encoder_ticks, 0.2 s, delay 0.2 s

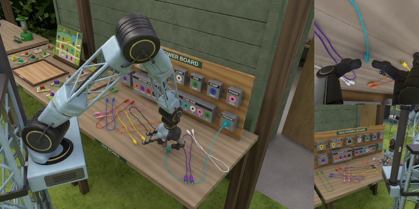R joints 25 40 32 126 -26 14 -117, 597 86 43, 9 24 -97, -79 61 7, 26, tips 0 -25 158, 30 124 157, 0 24 160, -30 125 157. Torso joints 533. Base. Camera 178 -888 985, 29 79 -54, 94 -34 1
2328,2506,2408,3483,1753,2207,716,26,0,-25,158,30,124,157,0,24,160,-30,125,157,533,0,0,2048

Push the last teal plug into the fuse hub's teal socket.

2318,2512,2400,3481,1749,2202,722,26,0,-25,158,30,124,157,0,24,161,-30,125,157,533,0,0,2048
